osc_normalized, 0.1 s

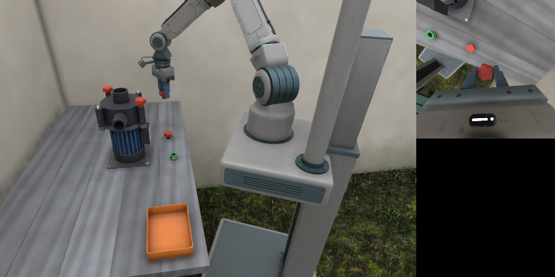R 529 -191 945, 0 1 -100, 82 -58 -1, 36. Base. Camera 30 814 1401, 24 -82 -52, -96 -29 2

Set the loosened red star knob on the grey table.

[-0.009, -0.036, -0.169, 0.006, -0.001, -0.308, 0.52, 0.000, 0.000, 0.000]
